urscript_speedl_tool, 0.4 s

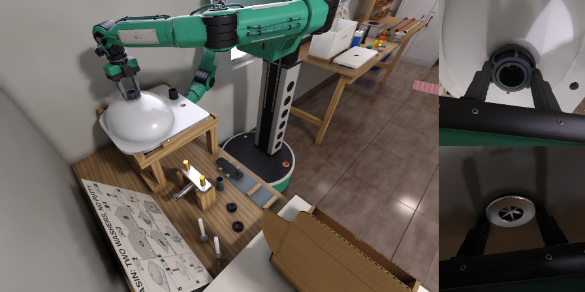R -369 458 721, -30 -90 -33, -74 0 67, 62. L -368 399 722, 0 100 0, 64 0 77, 50. Base. Camera 751, -3 70 71, 100 5 0

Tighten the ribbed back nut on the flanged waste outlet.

speedl(in_tool([0.000, 0.000, 0.000, 0.00, 0.00, 0.00]), a=5) # right
rq_move(140) # right
speedl(in_tool([0.000, 0.000, 0.002, -0.01, 0.00, 2.18]), a=5) # left
rq_move(154) # left
set_base([0.000, 0.000, 0.000])
